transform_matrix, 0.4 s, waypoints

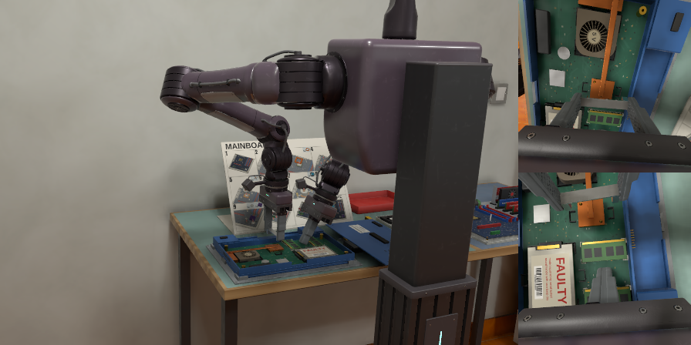R 350 48 28, 0 43 -90, 100 -1 0, 0. L 342 147 68, 1 0 -100, 100 6 1, 67. Base. Camera -906 702 570, 90 -36 -24, -37 -93 2
right matrix: 0.005 1.000 0.002 0.350 0.904 -0.005 0.428 0.048 0.428 -0.001 -0.904 0.028; gripper: 0.000
left matrix: -0.057 0.998 0.006 0.342 0.998 0.057 -0.001 0.147 -0.002 0.006 -1.000 0.068; gripper: 0.067
base: 0.000 0.000 0.000

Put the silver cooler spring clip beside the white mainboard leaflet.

right matrix: -0.002 1.000 0.000 0.350 0.907 0.002 0.421 0.048 0.421 0.000 -0.907 0.020
left matrix: -0.585 0.811 -0.002 0.396 0.811 0.585 0.001 0.147 0.001 -0.001 -1.000 0.088; gripper: 0.057
